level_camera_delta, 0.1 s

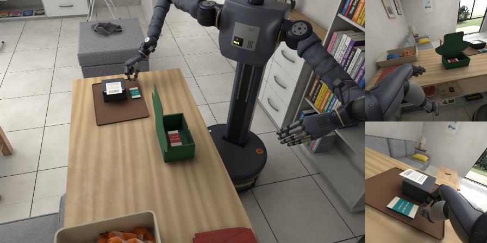R -256 868 1313, -3 91 -41, -93 -17 -32, 0, tips 15 36 125, 16 58 125, 6 43 74, -10 40 66, -21 39 60. L 398 663 699, -32 86 39, 90 14 41, 96, tips 15 12 123, 21 -106 124, 4 -106 125, -13 -107 122, -28 -104 102. Base. Camera 927, 2 67 74, 100 -3 0

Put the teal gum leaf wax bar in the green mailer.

R500503500500500500501t500499499i500500500m500500500r500500500l500500500 L500500500i500500500m500500500r500500500
